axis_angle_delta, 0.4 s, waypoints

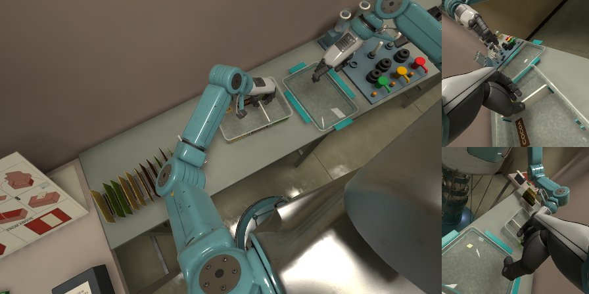R 429 -235 141, 0 0 -100, -8 100 0, 36, tips 15 12 112, 15 82 113, 6 44 74. L 468 -49 61, 0 -6 -100, -4 100 -6, 14, tips 15 -32 124, 22 -61 126, 4 -61 125. Base. Camera 134 204 786, 32 -9 -94, -40 -91 -5

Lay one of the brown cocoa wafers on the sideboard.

right position: 0.0 0.0 0.0; gripper: 3.7; thumb: 0.0 0.0 0.0; index: 0.0 0.0 0.1; middle: 0.0 0.0 0.0
left position: -1.3 5.7 2.9; rotation: -0.61 -0.24 0.76 0.7; gripper: 1.4; thumb: 0.0 0.0 0.0; index: 0.0 0.0 0.0; middle: 0.0 0.0 0.0
base: 0.0 0.0 0.0
